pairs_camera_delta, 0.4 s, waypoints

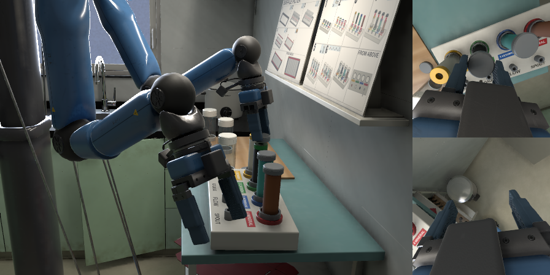R 22 140 612, 35 94 -3, -63 21 -75, 94. L 148 -10 1011, 19 97 17, -48 24 -84, 46. Base. Camera 486, 2 -96 -28

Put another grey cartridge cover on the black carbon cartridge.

R: position x=+0 y=+0 z=+0 | L: position x=+0 y=+2 z=+1 grip=-5 | base forward=+0 left=+0 turn_left=+0.0
